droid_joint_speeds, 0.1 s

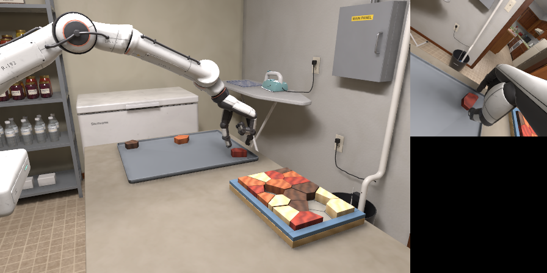R joints -7 57 58 -25 35 14, 898 92 905, 0 -1 -100, 100 -9 0, 34, tips 21 28 177, 22 105 178, 9 62 105, -14 57 94, -31 56 85. Torso joints 554. Base. Camera 391 -847 1283, 35 88 -32, 93 -37 -2

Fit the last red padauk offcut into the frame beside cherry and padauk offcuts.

[-0.01, 0.05, -0.07, 0.10, 0.04, -0.18, 0.75, 0.000, 0.000, 0.000, 0.000, 0.000, 0.000, 0.000, 0.000, 0.000, 0.000, 0.000, 0.000, 0.000, 0.000, 0.000, 0.000, 0.000, 0.000, 0.00]
